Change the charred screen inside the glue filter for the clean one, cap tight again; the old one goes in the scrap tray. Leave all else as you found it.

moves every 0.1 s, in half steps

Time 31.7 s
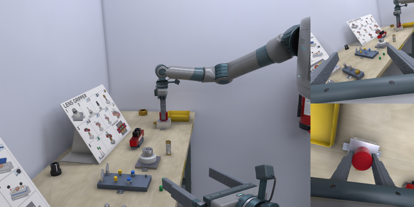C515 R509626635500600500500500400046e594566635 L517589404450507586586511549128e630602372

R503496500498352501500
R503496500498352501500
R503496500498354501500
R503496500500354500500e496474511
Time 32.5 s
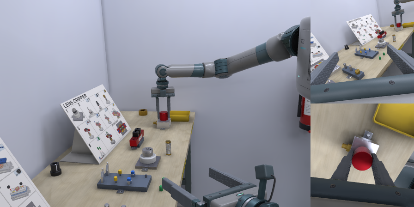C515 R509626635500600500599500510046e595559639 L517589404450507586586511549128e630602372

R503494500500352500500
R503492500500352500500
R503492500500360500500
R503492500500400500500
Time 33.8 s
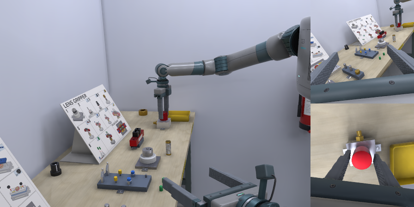C515 R510625635499600500548500588060e595556641 L517589404450507586586511549128e630602372

R502502499500526500500
R502500499500568500500
R503500500500608500500
R503498500500632500500
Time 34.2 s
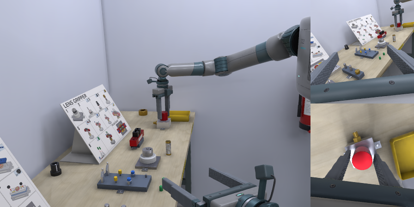C515 R509625635500600500571500571060e595557641 L517589404450507586586511549128e630602372

R503500500500640500500e495512491
R502500499500642500500
R502498499500644500500
R502498499500644500500
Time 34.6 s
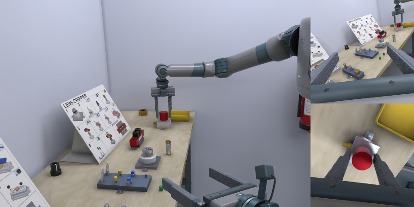C515 R509626635500600500600500498060e595559640 L517589404450507586586511549128e630602372

R504500499500644500500
R503500500500642500500
R503498500500642500500
R503498500500642500500
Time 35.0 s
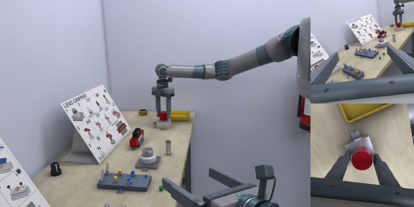C515 R510626635500600500574500433060e595562638 L517589404450507586586511549128e630602372

R502498499500644500500
R503500500500644500500e493516485
R503500500500644500500
R503500500500642500500
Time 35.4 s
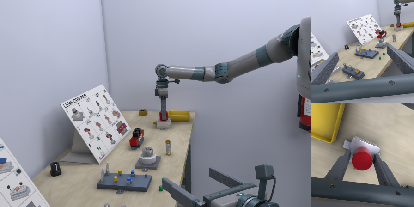C515 R510626635500600500492500400060e595566636 L517589404450507586586511549128e630602372

R502498499498642501500
R502500499500642500500
R503498500500644500500
R502498499500644500500
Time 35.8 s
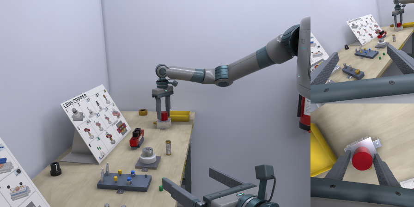C515 R509626635500600500422500437060e594570633 L517589404450507586586511549128e630602372

R503500500500644500500
R503500500500642500500
R503498500500618500500e490518479
R503498500500576500500
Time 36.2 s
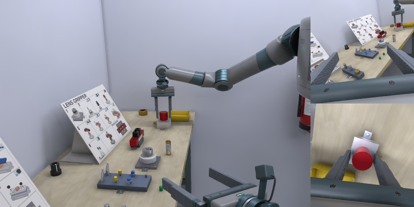C515 R510626635500600500401500511060e593574629 L517589404450507586586511549128e630602372

hold
hold
R503498500500502500460
R503498500500498500460
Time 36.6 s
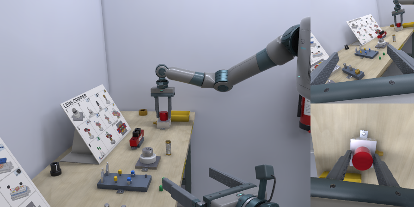C515 R509626635500600500404500527047e593575628 L517589404450507586586511549128e630602372

R503498500500498500460
R503498500500498500490
R503498500500476500490
R503498500500432500490
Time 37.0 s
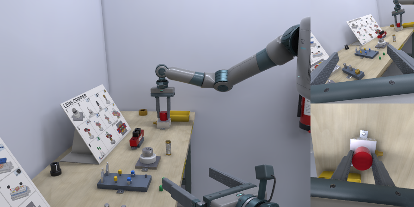C515 R509626635500600500403500526046e593575628 L517589404450507586586511549128e630602372

R503498500500392500500
R503498500500368500500
R503498500500360500500
R503498500500358500500
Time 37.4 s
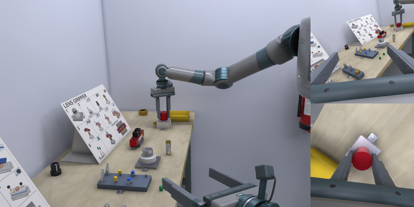C515 R509626635500600500409500459046e594571632 L517589404450507586586511549128e630602372

R503498500500356500500
R503498500500356500500
R503498500500356500500
R503498500500358500500e500472516
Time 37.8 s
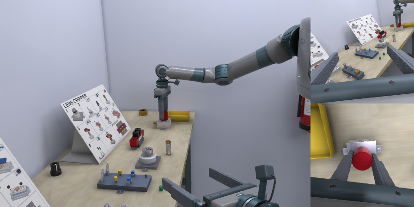C515 R509626635500600500467500406046e594567635 L517589404450507586586511549128e630602372

R503498500500358500500
R503498500500358500500
R503498500500356500500
R503498500500356500500
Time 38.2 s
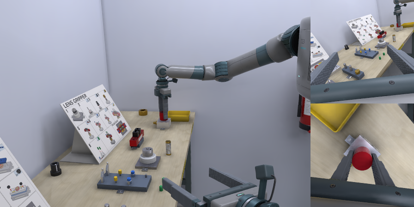C515 R509626635500600500546500411046e595563637 L517589404450507586586511549128e630602372

R503496500500356500500
R503496500500356500500
R503496500500356500500
R503496500500358500500
